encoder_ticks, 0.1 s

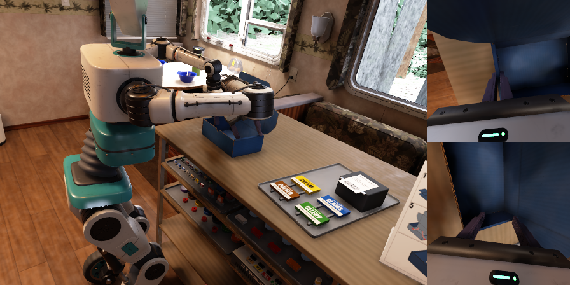R joints 98 28 -101 105 67 -77 -1, 541 -90 77, 47 -3 -88, 87 -11 47, 81. L joints 94 35 -96 101 84 -82 71, 500 134 57, 17 -1 -99, 7 -100 2, 9. Torso joints 327. Base. Camera -179 -1020 628, 45 77 -45, 88 -46 11
3168,2361,897,3248,2807,1168,2034,81,3122,2443,961,3196,3006,1114,2857,9,327,0,0,2048

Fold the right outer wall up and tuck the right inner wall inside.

3170,2370,891,3244,2809,1158,2018,80,3123,2450,957,3200,3000,1108,2854,6,327,0,0,2048
